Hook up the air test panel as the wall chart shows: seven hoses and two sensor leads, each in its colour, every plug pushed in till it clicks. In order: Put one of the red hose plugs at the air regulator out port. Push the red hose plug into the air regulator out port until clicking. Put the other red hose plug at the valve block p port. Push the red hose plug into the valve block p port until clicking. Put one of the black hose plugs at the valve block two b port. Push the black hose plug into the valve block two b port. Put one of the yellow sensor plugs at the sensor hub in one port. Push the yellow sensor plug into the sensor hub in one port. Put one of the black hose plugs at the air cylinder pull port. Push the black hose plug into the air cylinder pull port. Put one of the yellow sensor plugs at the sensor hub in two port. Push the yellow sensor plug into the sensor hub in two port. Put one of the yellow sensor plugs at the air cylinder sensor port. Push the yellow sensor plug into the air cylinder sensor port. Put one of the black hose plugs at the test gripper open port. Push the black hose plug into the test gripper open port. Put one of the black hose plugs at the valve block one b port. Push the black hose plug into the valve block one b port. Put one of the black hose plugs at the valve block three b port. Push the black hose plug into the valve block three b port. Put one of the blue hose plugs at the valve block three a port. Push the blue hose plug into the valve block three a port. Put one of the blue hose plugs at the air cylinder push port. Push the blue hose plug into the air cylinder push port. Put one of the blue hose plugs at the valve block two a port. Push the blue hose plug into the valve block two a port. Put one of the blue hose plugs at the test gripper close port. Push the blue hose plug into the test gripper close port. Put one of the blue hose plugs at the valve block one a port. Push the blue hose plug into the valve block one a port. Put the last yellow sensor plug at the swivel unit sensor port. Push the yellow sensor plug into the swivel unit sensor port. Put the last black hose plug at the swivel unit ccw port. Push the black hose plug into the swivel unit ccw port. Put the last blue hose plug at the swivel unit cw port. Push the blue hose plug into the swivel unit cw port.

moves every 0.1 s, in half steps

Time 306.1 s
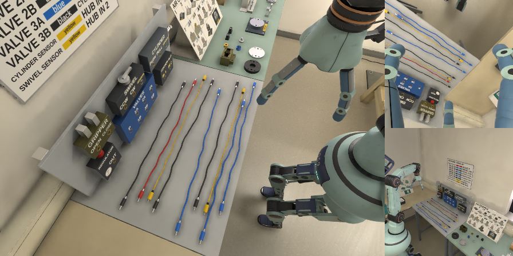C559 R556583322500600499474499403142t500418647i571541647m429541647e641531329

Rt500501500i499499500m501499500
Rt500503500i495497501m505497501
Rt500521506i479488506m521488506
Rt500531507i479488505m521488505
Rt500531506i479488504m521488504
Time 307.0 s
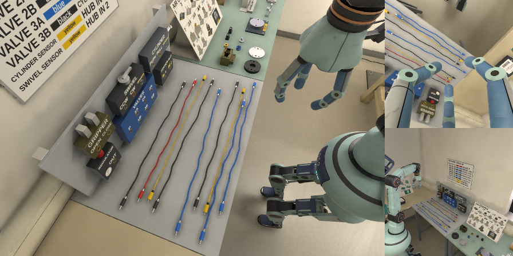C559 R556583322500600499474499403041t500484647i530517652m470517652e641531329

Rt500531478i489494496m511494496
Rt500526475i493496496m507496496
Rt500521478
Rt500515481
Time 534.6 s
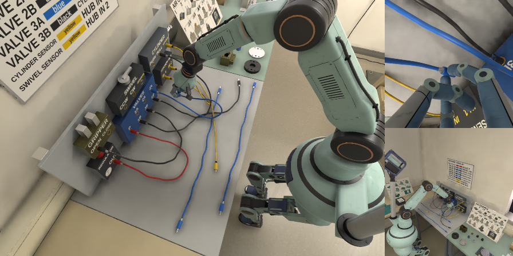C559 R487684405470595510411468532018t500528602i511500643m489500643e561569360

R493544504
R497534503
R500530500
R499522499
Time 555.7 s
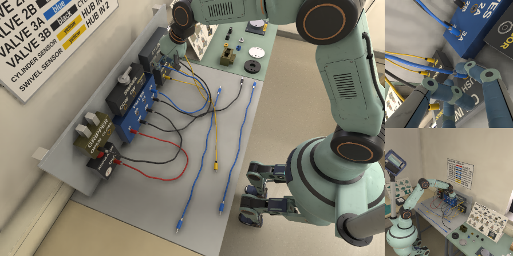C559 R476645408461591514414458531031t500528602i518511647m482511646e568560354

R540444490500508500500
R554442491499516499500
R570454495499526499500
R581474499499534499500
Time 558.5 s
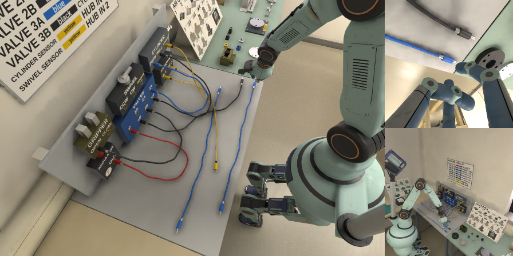C559 R577683426511595530530468590031t500528602i518511647m482511646e588552361

hold
hold
R492516500500504500500
R485532498500506500500
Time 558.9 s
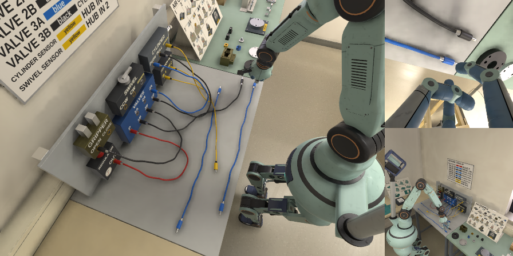C559 R576684425511595530531468589031t500528602i518511647m482511646e587553361

R487540498500504500500
R493538498
R497532500
R497524500
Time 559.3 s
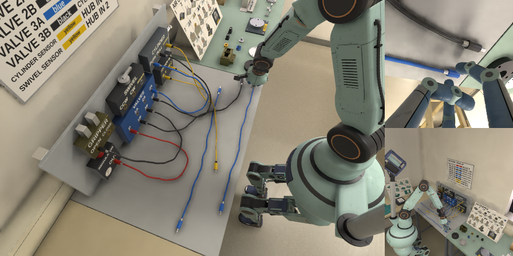C559 R574693425512595530533468589031t500528602i518511647m482511646e583557367

R499514501
R500508500
hold
hold
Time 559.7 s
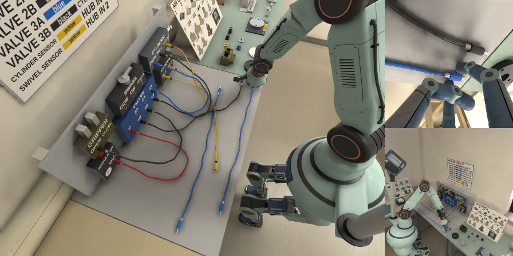C559 R574694425512595530533468589031t500528602i518511647m482511646e582558368

R500500500
hold
Ri492495499m508495500
Ri482490490m518490490
Ri482490490m506497498
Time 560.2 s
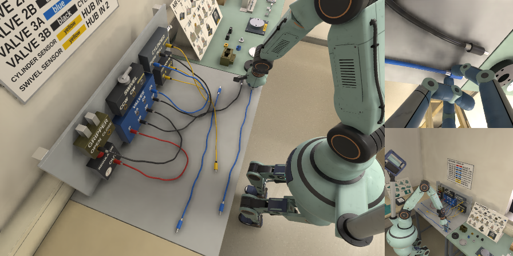C559 R574694425512595530533468589019t500528602i511505644m489505644e582558368

Ri483490488m516491490
Ri482493488m518492488
Ri481495487m519494488
Rt500500499i480498488m518497490
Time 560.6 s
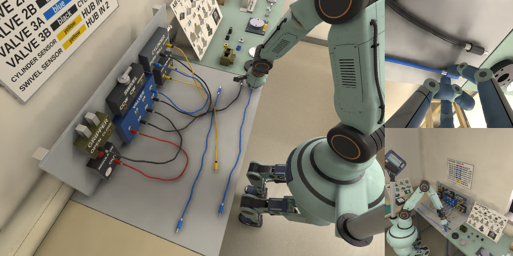C559 R574694425512595530533468589018t500528602i510500642m488501643e582558368

Rt500500498
hold
hold
Rt500500501
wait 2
R500478500
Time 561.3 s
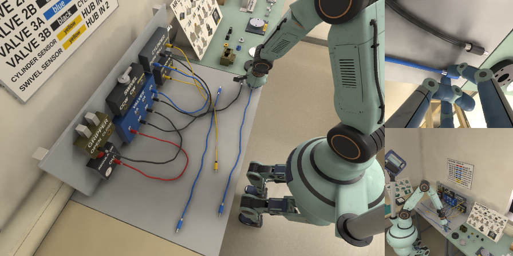C559 R574694425512595530533468589018t500528601i510500642m488501643e582558368

R496456496
R482440481500490500500
R467434465500480500500
R454438450500472500500
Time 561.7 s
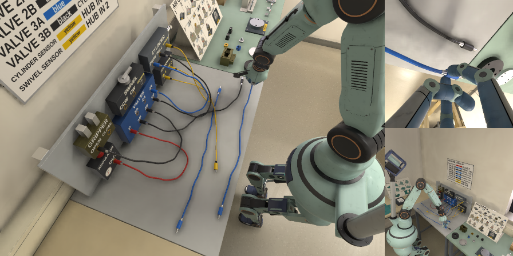C559 R570682421509595531526467591018t500528602i510500642m487501643e587551358

R444450443499466499500
R439460437499464499500
R436466434499464501500
R434470433499462501500
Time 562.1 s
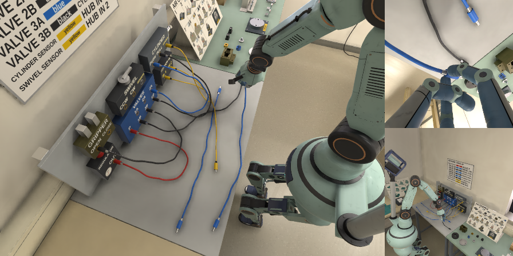C559 R557673408501594533502467594018t500528601i510501642m487501643e591546345

R434474433499464501500
R433474431499464501500
R433474431499462499500
R433476434499462499500
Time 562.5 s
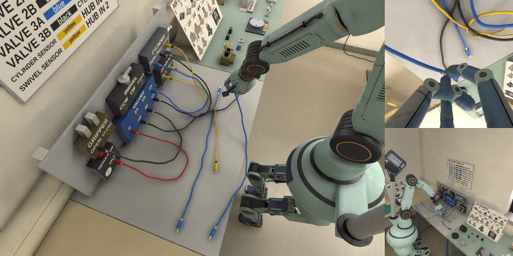C559 R543667393493594532476467591018t500528602i510501642m487501643e595543337

R432476435499464501500
R429478438499464501500
R423478443499462501500
R415482450497462500500
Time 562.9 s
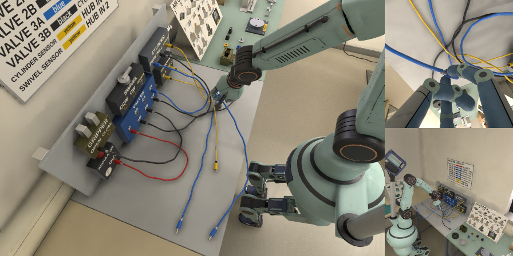C559 R528661379484594529452467581018t500528601i510501642m487501643e595543335

R412486459497462500500
R408490471499462501500
R404494482499464501500
R404500497499464501500
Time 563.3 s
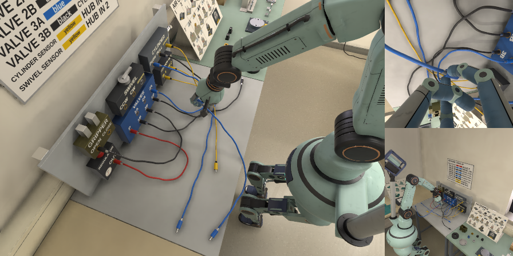C559 R508659372477595522431468565018t500528601i510501642m487501643e587546336

R403504508499464501500
R405508518499464501500
R406514525501462501500
R407518529501466501500
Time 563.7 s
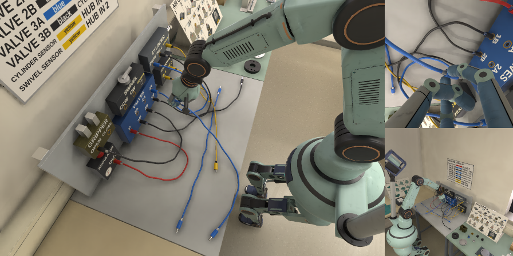C559 R490660374473595516418469547018t500528602i510501642m487501643e573553341

R407524529500470503500
R417532525500482503500
R431538520
R454536515
